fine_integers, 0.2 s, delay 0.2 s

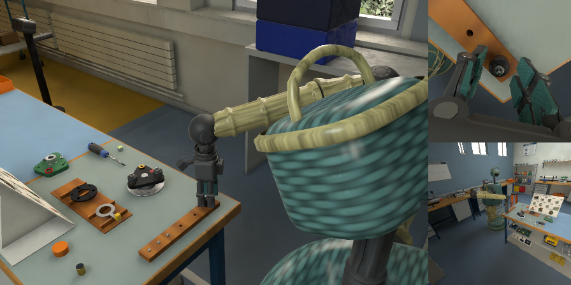R 577 -385 48, 0 0 -100, 45 -89 0, 46. Base. Camera 6 331 805, 51 -68 -53, -81 -58 -3
57687,-38459,4760,30563,7260,-40,4588,0,0,0

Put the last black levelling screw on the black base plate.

57639,-38490,3746,30554,7254,-11,4586,1,2,0
